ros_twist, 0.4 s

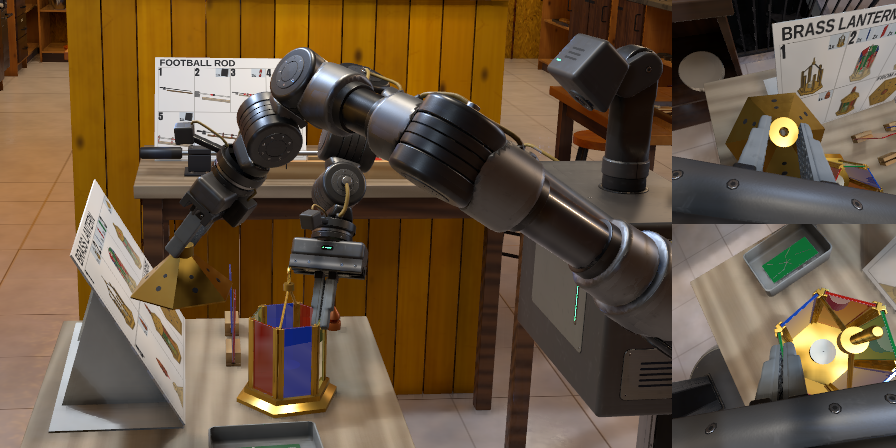R 465 -95 951, 18 51 -84, 94 -34 0, 2. L 668 17 1112, 52 -31 -80, -50 -86 0, 29. Camera 683 1446 1559, -15 -95 -28, -99 15 3

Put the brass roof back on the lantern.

right_twist: {linear: {x: 0.001, y: 0.000, z: 0.004}, angular: {x: 0.00, y: 0.00, z: 0.00}}
right_gripper: {position: 0.017}
left_twist: {linear: {x: -0.004, y: -0.003, z: 0.000}, angular: {x: 0.00, y: 0.00, z: 0.00}}
left_gripper: {position: 0.000}
